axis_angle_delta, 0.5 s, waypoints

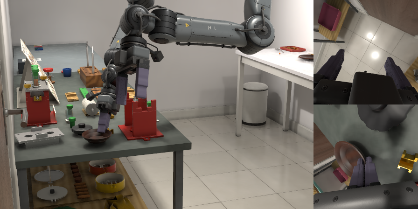R 520 1 38, 30 46 -84, -46 -69 -55, 7. L 526 493 289, 18 44 -88, 29 -88 -37, 94. Base. Camera 791 1629 593, -27 -92 -27, -96 28 0

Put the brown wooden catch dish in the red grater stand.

right position: -4.0 -1.0 10.8; rotation: 0.01 -0.02 -1.00 21.6; gripper: 0.0
left position: 0.1 0.0 0.0
base: 0.0 0.0 0.0
